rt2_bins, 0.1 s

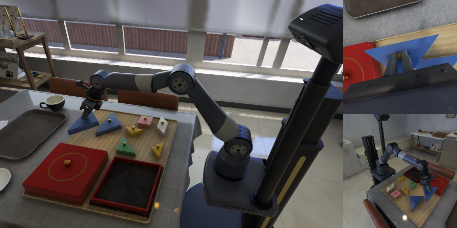R 761 -3 892, 48 3 -88, 6 -100 0, 13. Base. Camera 246 721 1496, 12 -80 -58, -98 -18 4

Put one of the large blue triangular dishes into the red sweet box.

0 116 141 128 128 128 128 254 128 128 128
